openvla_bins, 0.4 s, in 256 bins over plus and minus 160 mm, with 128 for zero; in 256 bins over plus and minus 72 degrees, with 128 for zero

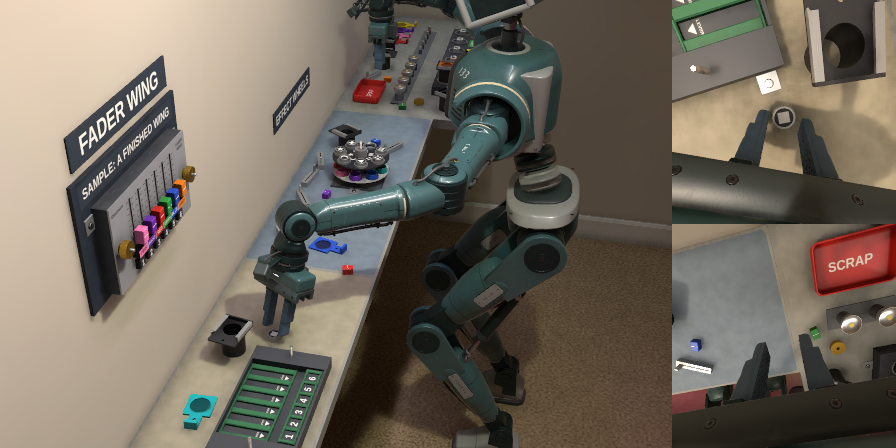R 122 -450 2375, 1 85 52, 23 -51 83, 32. L -111 185 1587, -19 92 35, -72 -37 59, 32. Base. Camera 1885, 0 -85 -53

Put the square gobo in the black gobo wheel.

128 128 128 128 128 128 75 127 134 131 128 128 128 75 128 128 128
